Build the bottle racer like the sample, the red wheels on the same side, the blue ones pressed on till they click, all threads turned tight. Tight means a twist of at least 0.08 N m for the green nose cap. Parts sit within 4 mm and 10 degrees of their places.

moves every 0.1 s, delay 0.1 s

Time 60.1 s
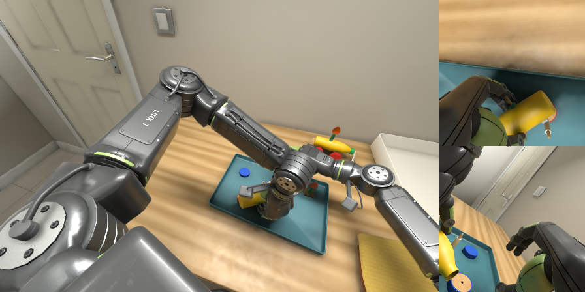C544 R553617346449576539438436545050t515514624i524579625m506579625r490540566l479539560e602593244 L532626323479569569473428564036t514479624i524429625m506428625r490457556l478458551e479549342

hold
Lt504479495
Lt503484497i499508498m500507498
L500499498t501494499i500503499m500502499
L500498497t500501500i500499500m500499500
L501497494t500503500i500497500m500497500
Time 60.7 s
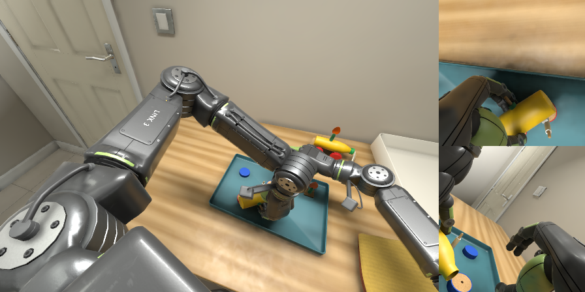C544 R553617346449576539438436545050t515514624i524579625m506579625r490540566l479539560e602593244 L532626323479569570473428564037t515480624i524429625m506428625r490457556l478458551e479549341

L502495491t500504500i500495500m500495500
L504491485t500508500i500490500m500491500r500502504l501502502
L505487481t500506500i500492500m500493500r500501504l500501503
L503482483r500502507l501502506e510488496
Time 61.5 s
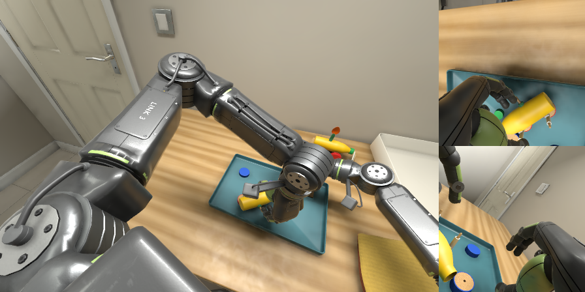C544 R552617345454582534434442548050t515514624i524579625m506579625r490540566l479539560e603590245 L530610319480569570473428564056t514489624i524418625m506418625r490459563l478460557e476540341

R484501491482500477500 L468472539r500500502
R483504490480500474500 L466481544l501500501
R484506490481500475500e491449529 L465489545r500501501e447502499
R488506492485501481500 L467502542l500500501e454507497
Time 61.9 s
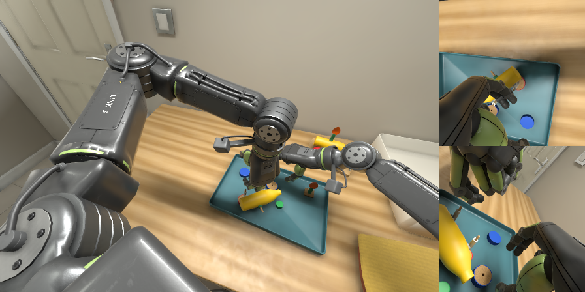C544 R547620340488599510420484558050t515514624i524579625m506579625r490540566l479539560e604569255 L516601337480569569473428564056t514489624i524418625m506418625r490459565l479460559e452538341

R493503494490501487500 L472513536500500501500e465509496
R498501496495501493500 L481516525e479509497
L490513514e488509499
L496507505
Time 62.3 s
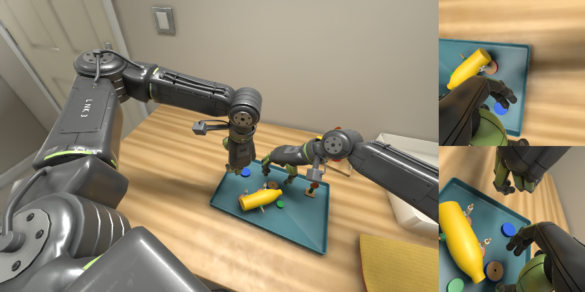C544 R546621338501600501420500560050t515514624i524579625m506579625r490540566l479539560e602562259 L507607349479569569473428564056t514489624i524418625m506418625r490460566l478460559e442542340

L499502500
R499499499
hold
hold
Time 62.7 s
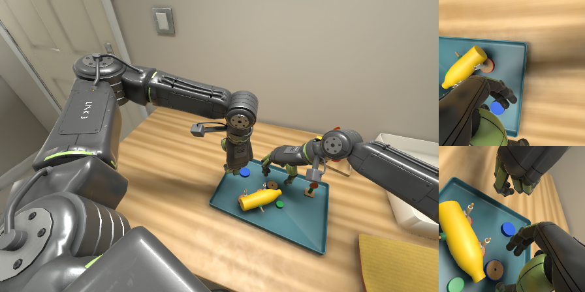C544 R546621338501600501420500560050t515514624i524579625m506579625r490540566l479539560e601562259 L506608350479569569473428564056t514489624i524418625m506418625r490460566l478460559e441543340

hold
R500505498500499501500
R500513498
R499519498499500500500
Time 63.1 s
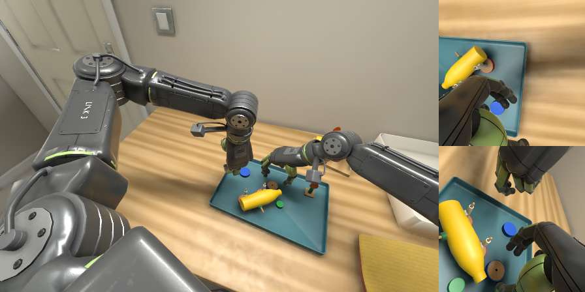C544 R546623338500600501419500559050t515514624i524579625m506579625r490540566l479539560e601563259 L506608350479569569473428564056t514489624i524418625m506418625r490460566l478460559e441543340

R499522498499500500500
R499518498
R500511498
R501504499
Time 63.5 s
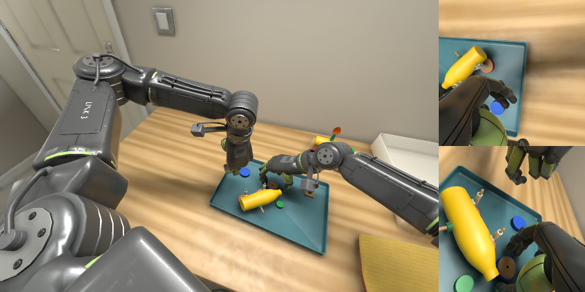C544 R546631338500600499419500559050t515514624i524579625m506579625r490540566l479539560e600569259 L506608350479569569473428564056t514489624i524418625m506418625r490460566l478460559e441543340

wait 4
R500498498
hold
hold
hold
R501501499t500506500i500495500m500495500 L503495496498503498500t501495500i500502500m500502500
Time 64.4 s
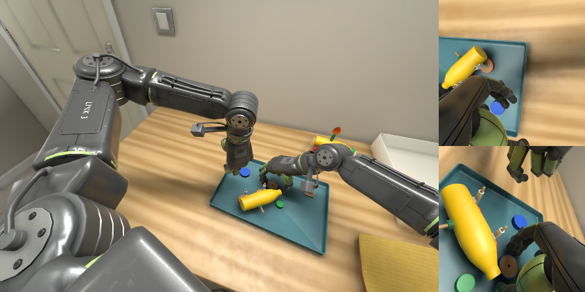C544 R546632338500600500419500559050t515514624i524579625m506579625r490540566l479539560e600570259 L506608350479569569473428564056t514489624i524418625m506418625r490460566l478460559e441543340

R502503500 L507491492496508496500t502482499i499509500m500508499r500500498l501500498
Rt500506500i500495500m500495500 L512486488494516493500t501493500i500503500m500503500r499500500l501500500
Rt500504500i500495500m500495500 L516482484492522490500t501481496i499511498m500510498r500500498l500500499
Rt500504500i500495500m500495500 L518479482492525487500t499508501i500498500m500499501r500500501l500500501
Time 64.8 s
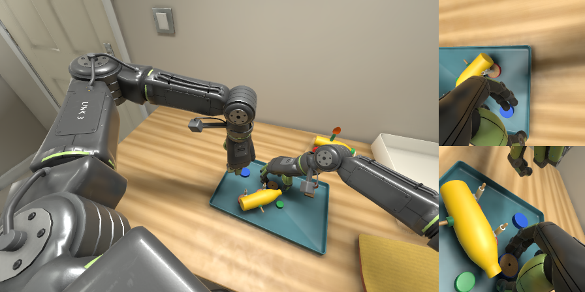C544 R546633338500600499419500559038t515520624i524574625m506573625r490540566l479539560e599570259 L511604346497575566480435573039t516477624i523424625m506423625r490460565l479461559e437542339

Rt500504500i500495500m500495500 L520480481492526485500t499510501
R500494499t500499500i500495500m500499500 L521483481493527484500
R500488499500501500500t501508498i499497499m500496498 L521485481494527483500
R501479498499503503500t502525493i499491497m500489496r500500498l500500498 L521487481496526481500e488506496
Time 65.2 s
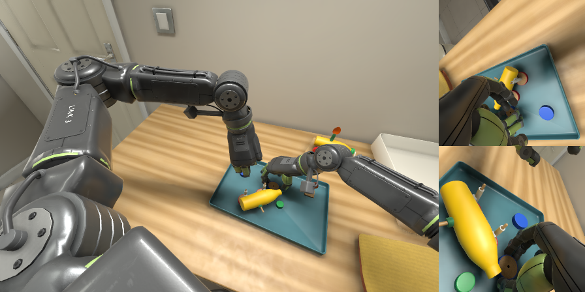C544 R546632338500600500419500559034t515521625i524569626m506570626r490540566l479539560e599570259 L520597339533577554495444583046t515483624i523422625m506423625r490460566l479461559e433544337

R502474496497506506500t503532490i498488497m500486495r500500497e507488497 L522489481497525480500
R503473495493512512500i498487497l501500497e509492493 L522491481498524479500
R505476494489517517500i498485496m499485494r500500497e510499490 L522494482499523478500
R506479493487519521500t503530490m499484494r500500497l501501498e511502489 L521496483501522477500
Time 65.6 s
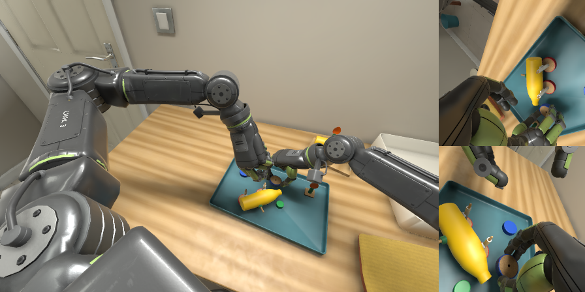C544 R547623337490599495426496567030t515524624i524569625m506570625r490540563l479539557e603566258 L531591330571563531511447584048t515485624i523422625m506422625r490460566l479461559e429547336

R507481493485519522500r500500497l500500498e510506488 L519497484502519479500
R507482493483519523500t503531489i498484495m500484494r500500497l500500498e509508487 L514498487502514484500
R506484492482519523500t503532488l500500498 L510499491501509489500
R507485492482518523500t503533488i498484495m500483494r500501497l500501498 L505499495
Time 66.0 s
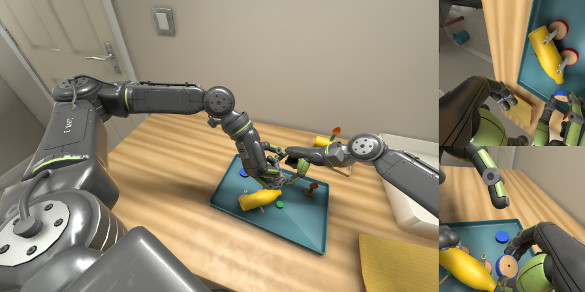C544 R548613334451585479454496589030t515524624i524569625m506569625r490540559l479540554e608569251 L540590323593537508517440578048t515485624i523422625m506422625r490460566l479461559e428554336

R506485492481516523500t503534487i498483495m500483493l500501498 L501499498500501498500
R506486491480515523500m500482493l500501498
R506487491479514522500t504535487r499501499e507505488
R505488491478513522500t504536486i497482494l500501499 L500499498
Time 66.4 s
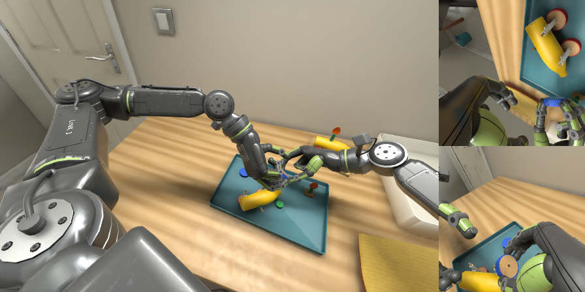C544 R550606331421555473476512596030t515524624i525568625m506569625r491541557l478541552e612573246 L541589323594533506516439578048t515485624i523422625m506422625r490460566l479461559e427555336

R505488491478512523500m499481492r499501499
R504490491477511523500t505537485r500501499
R504490491476510522500t505538484i497481494m499480492r500501499e501517489
R503491490476508522500t505539484e499521488
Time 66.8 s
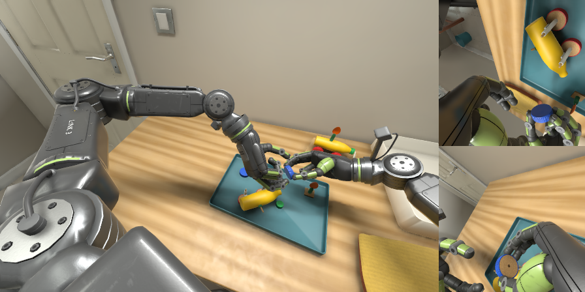C544 R551601328405522476485536592030t515524624i525568625m506569625r490542556l478542551e613576242 L541589323594533506516439578048t515485624i523422625m506422625r490460566l479461559e427555336

R503491490476507522500t505539483m499480491e498522488
R503492490476506521500i496480493e498521488
R502493490477504519500e497520489
R501494492483503515500e497515492
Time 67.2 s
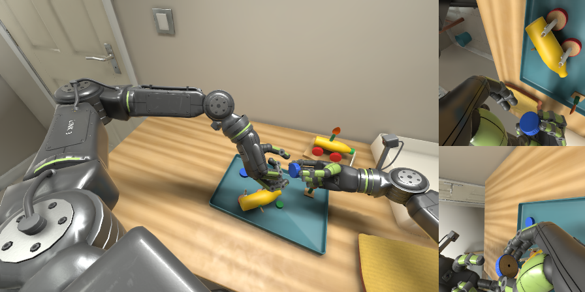C544 R552595324403479488477565573029t515525624i524569625m505569625r490543556l478542551e613587235 L541589323594534506516439578048t515485624i523422625m506422625r490460566l479461559e427555336

R501496495489502510500e497510495
R501498497495500505500e498505498
hold
R499499499500500500500
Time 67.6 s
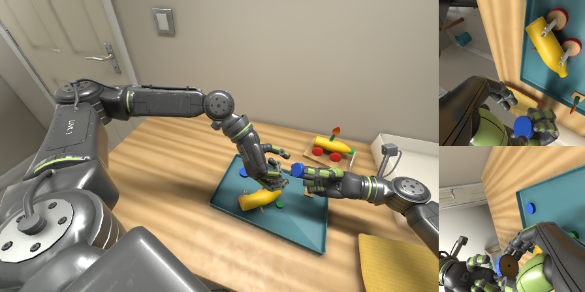C544 R553594323406466494470572563029t515525624i523569625m505569625r490543556l478542551e612590233 L541589323594534506516439578048t515485624i523422625m506422625r490460566l479461559e427555336

hold
hold
L504498499500500499500
L509498499501500498500
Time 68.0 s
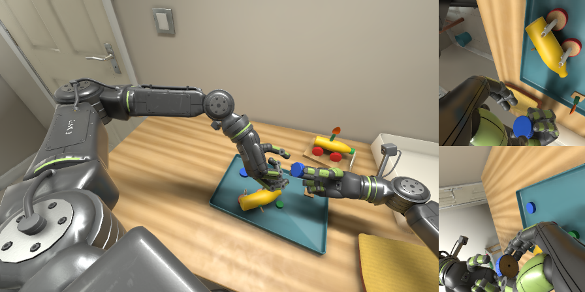C544 R552594323406466494470572563029t515525624i523569625m505569625r490543556l478542551e613589233 L541589323594533506516439578048t515485624i523422625m506422625r490460566l479461559e428555336

L514500499501500498500
L515501500500500498500
L512501500
R500498499 L508501499
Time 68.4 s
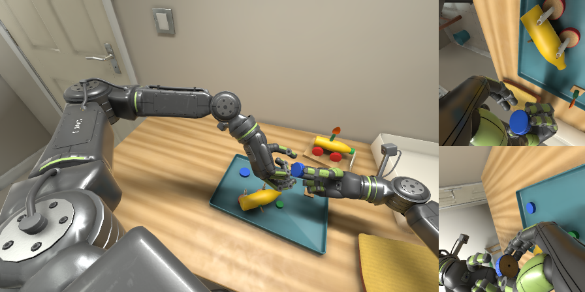C544 R552594323406466494470572563029t515525624i523569625m505569625r490543556l478542551e612589233 L546589323595531506515439578048t515485624i523422625m506422625r490460566l479461559e431555338

L504500498
hold
hold
L500499499501499499500t500494500i500505500m500505500
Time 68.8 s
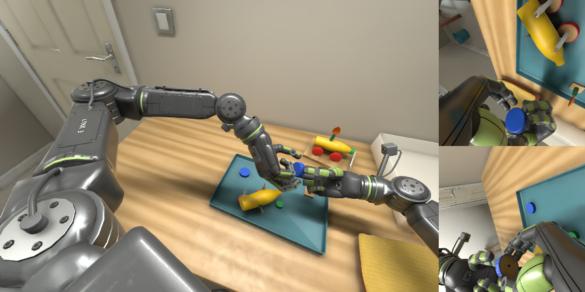C544 R552593323406466494470572563029t515525624i523569625m505569625r490543556l478542551e613589233 L548590323595531506514439578048t515485624i523422625m506422625r490460566l479461559e434556338

L501499500
Lt500495500i500505500m500505500
Lt500496500i500504500m500505500
Lt500496500i500504500m501500500
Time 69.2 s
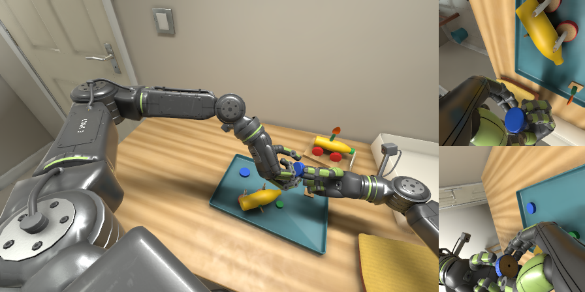C544 R553593323406466494470572563029t515525624i524569625m505569625r490543556l478542551e612589233 L548590324595530507513438577036t515478624i523428625m506427626r490460566l479461559e433556338

Li500499500
Rt503539483m500480492 Lt500501500i500501500m500502499
Lt501486497i499508498m499510497r500500499l500500499
Lt503470490i498516496m499517494r500500497l500500497
Lt503469489i498516496m499517494l501500497
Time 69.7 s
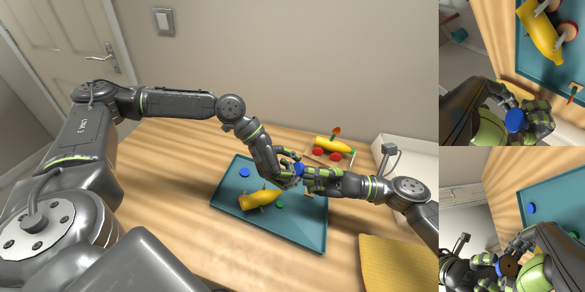C544 R553593323406466494470572563029t515525624i524569625m505569625r490543556l478542551e612589233 L548590324595530507513438577033t515476624i523429625m506428625r490460566l479461559e433556338

Rt502530489i498484495m500484494 Lt502473491m500516495r500500497
R502500498t500511498i499495499m500495499 Lr500500497l501499498
R504501499t500499500i500501500m500501500 Lt502472490m500516494l500500498
R508502499t500497500i500503500m500503500 Li499516496m500517494r500500497l500500498
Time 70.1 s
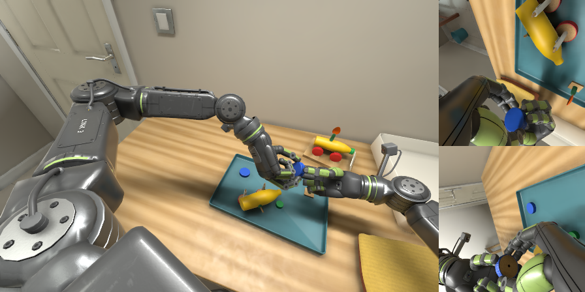C544 R553593323406466494470572563031t515524624i524569625m505569625r490543556l478542551e613589233 L548590324595530507513438577030t515474624i523430625m506429625r490460562l479460556e433556338

R513504499t500496500i500505500m500505500 L498498499t503467487i498518495m500519493l500500498
R516505499t500489500i500511500m500510500r500500503l500498504 L494497499500499501500t504465485i498519494m500520492r500499497l500499498
R514504499t500492500i500507500m500507500r500499504l500499503 L490495498499500503500t504464485m499520492l500499498
R508501499t500496500r500498507l501498505 L485490498496500509500r500499498l500499498
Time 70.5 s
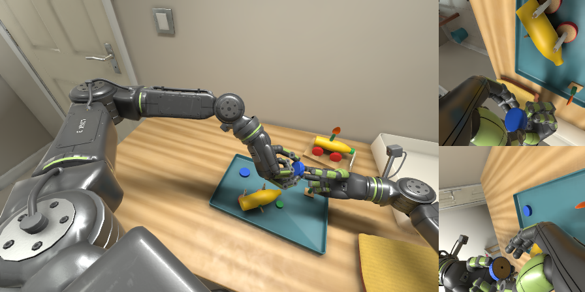C544 R557595323406466494470572563043t515518624i524576625m506576626r490543557l478541552e612590233 L547590324595530508513438577030t515474624i524430625m507429625r490460559l478460553e432555338

Rm501500500r500499504l500500503 L480486500493500517500t504463484i497519494r500499499
R500499499r500501503l500500503 L479487501492500526500t504462483i497520494m499521491l500499499e513479504
Rr500500502l500500502 L481492501491500532500r500499499
Rr500500502 L483500502492499534500r499499499
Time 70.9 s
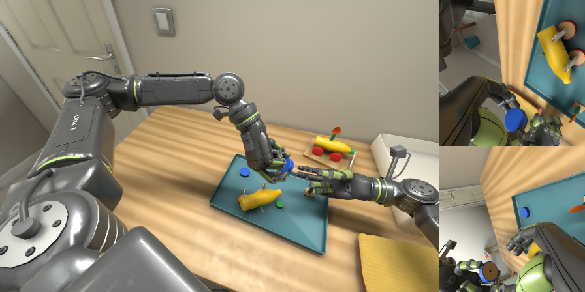C544 R560596324406466494470572563051t515514624i524579625m506579626r490541563l478540557e613589234 L539586324585552504527450583029t515474624i524430625m506429625r490459557l478458551e434550338

Rl501500501 L483510502493498535500r499498499
Rt500501500r500499501l501500501 L482521501496497536500
Rr500499501 L482530500499497535500e538493505
Rr500499501l500499501 L484538500501497533500
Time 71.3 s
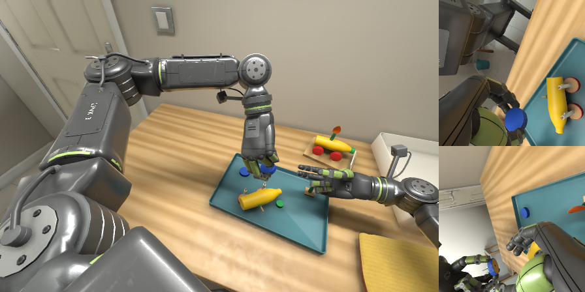C544 R560595324406466494470572563051t515514624i524579625m506579626r490541565l479540559e612589234 L529591325548588497543479588029t515474624i525430625m505429625r490457556l478458551e447544342

L485540500502498531500
L489534500502499523500
L493522500502499514500
L496511499502499507500
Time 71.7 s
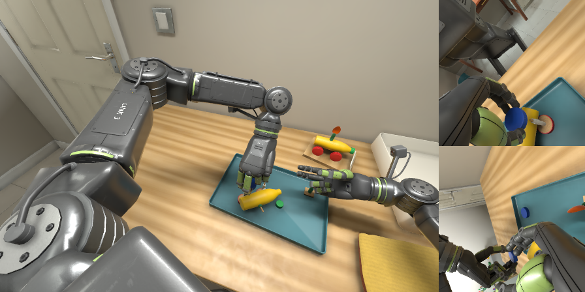C544 R559596324406466494470572563050t515514624i524579625m506579626r490540566l478539560e612589233 L522608325506600499545499589029t515474624i525430625m505429625r489457556l478458551e462546343

hold
hold
hold
L500500501498500499500
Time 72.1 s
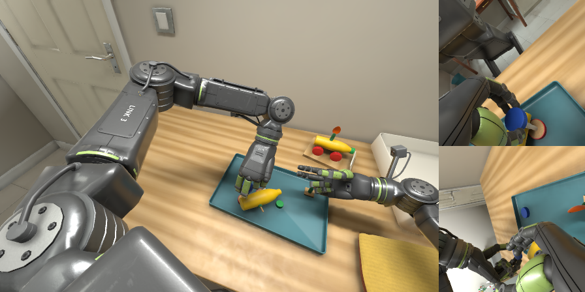C544 R559596324406466494470572563050t515514624i524579625m506579626r490540566l478539560e612589233 L521611325500600500544500590029t515474624i525430625m505429625r489457556l478458551e464547343

L500502502498500498500
L499504502498500498500
L499505501e500500500
L500505500
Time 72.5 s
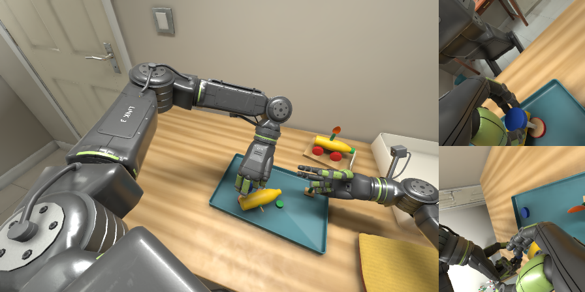C544 R560596324406466494470572563050t515514624i524579625m506579626r490540566l478539560e612589233 L521613326502600498544501590029t515474624i525430625m505429625r489457556l478458551e463549343

L501503499
hold
L499500499
hold
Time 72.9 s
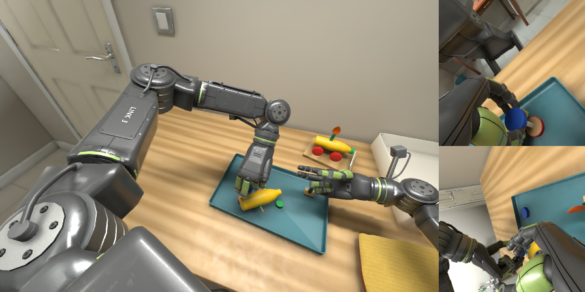C544 R559596324406466494470572563050t515514624i524579625m506579626r490540566l478539560e612589233 L521615326502600497544502590029t515474624i525430625m505429625r489457556l478458551e464549343

hold
L500502499
L500505499
L500508499
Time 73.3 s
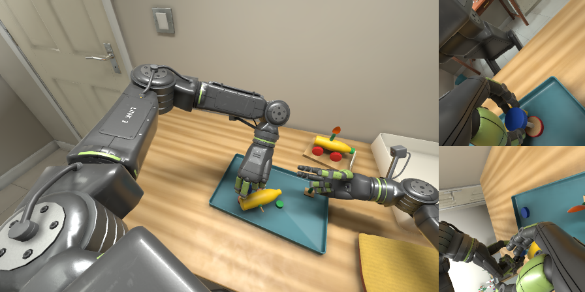C544 R559596324406466494470572563050t515514624i524579625m506579626r490540566l478539560e612589233 L521616326502600497544502590029t515474624i525430625m505429625r489457556l478458551e464549343

L499509499i496521493
L499511499
L499514499i497520494
hold
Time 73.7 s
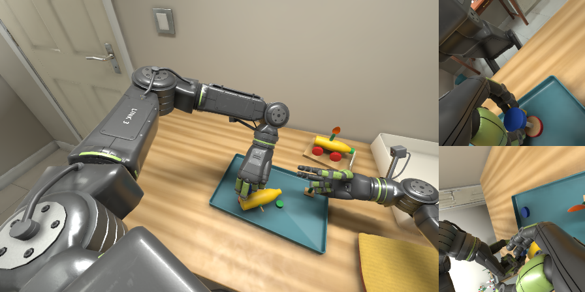C544 R560596324406466494470572563050t515514624i524579625m506579626r490540566l478539560e612590234 L521617327502600497544502590029t515475624i523431625m505430624r489457556l478458551e464550344

L500512500500500500500
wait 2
L499504500
L499497500
L500494499
